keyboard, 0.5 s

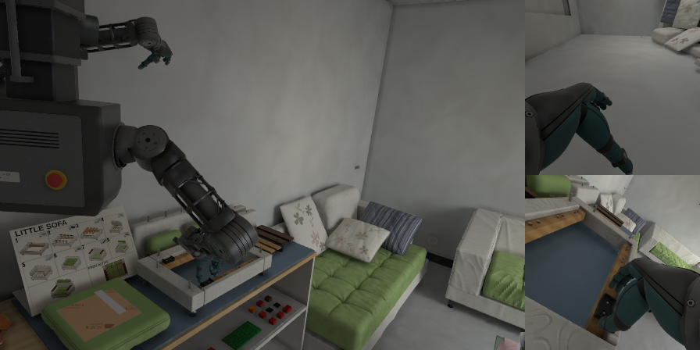R -151 729 1189, -1 100 1, 62 0 78, 56, tips 15 12 124, 23 82 125, 6 83 125, -10 40 66. L -424 -47 1387, -55 54 63, -60 27 -76, 96, tips 15 12 123, 21 -106 124, 4 -106 125, -13 -107 122. Base. Camera 864, 2 25 97, 100 -9 0

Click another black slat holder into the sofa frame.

R> d15 r13 w65 z3 thumb 0 -2 0 index 0 1 0 middle 0 1 0
